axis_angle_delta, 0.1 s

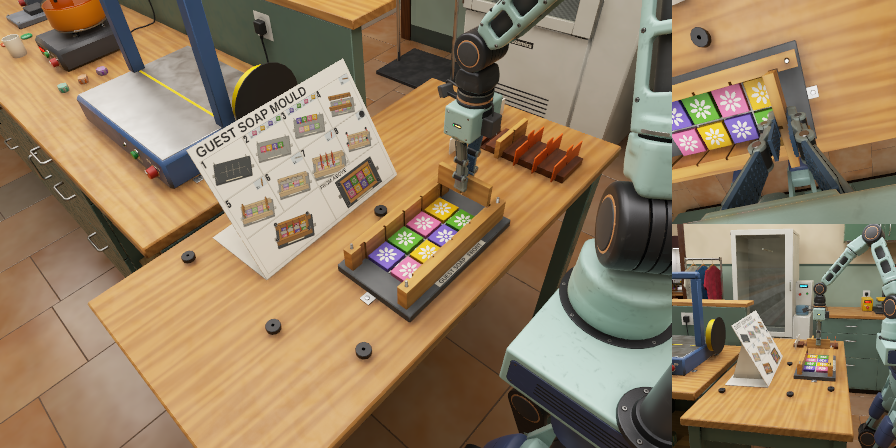R 390 -157 108, 0 2 -100, 0 -100 -2, 11. Base. Camera -33 522 774, 56 -44 -70, -69 -72 -10

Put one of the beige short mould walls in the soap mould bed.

position: 0.0 0.0 -0.2; gripper: 0.0
base: 0.0 0.0 0.0
